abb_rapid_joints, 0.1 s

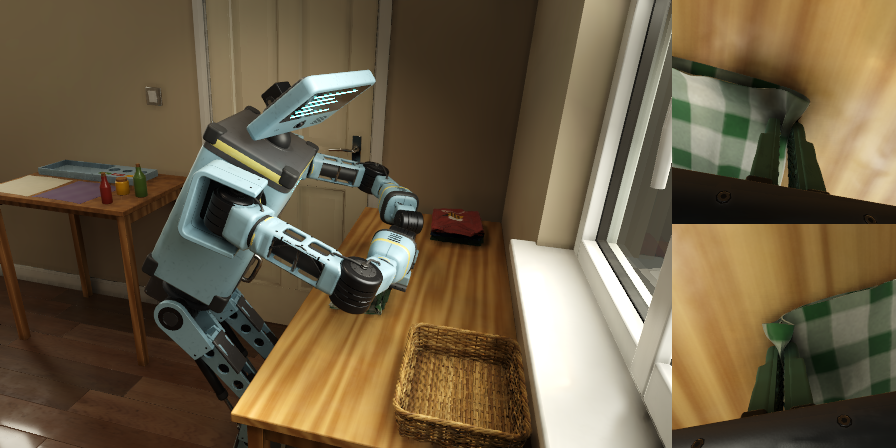R joints 97 20 -86 98 81 -90 -5, 425 -41 788, -19 3 -98, -97 12 19, 4. L joints 104 28 -93 98 85 -87 -28, 451 108 787, -19 3 -98, 97 -14 -19, 9. Torso joints 388. Base. Camera 427 -1261 1508, -10 92 -37, 99 12 3
T_ROB_R: MoveAbsJ [97.4,20.4,-85.9,98.3,81.0,-90.4,-5.5], vmax, fine, tool0;
T_ROB_R: g_MoveTo 3.7;
T_ROB_L: MoveAbsJ [103.7,27.8,-92.9,97.8,85.4,-87.2,-27.9], vmax, fine, tool0;
T_ROB_L: g_MoveTo 9.1;
Set_torso [387.8];
Set_base [0.0,0.0,0.0];

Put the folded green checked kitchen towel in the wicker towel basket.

T_ROB_R: MoveAbsJ [98.1,20.6,-85.6,99.9,80.6,-90.9,-4.1], vmax, fine, tool0;
T_ROB_R: g_MoveTo 4.7;
T_ROB_L: MoveAbsJ [104.5,28.1,-92.5,99.1,85.5,-87.9,-26.9], vmax, fine, tool0;
T_ROB_L: g_MoveTo 5.0;
Set_base [0.1,0.0,0.0];
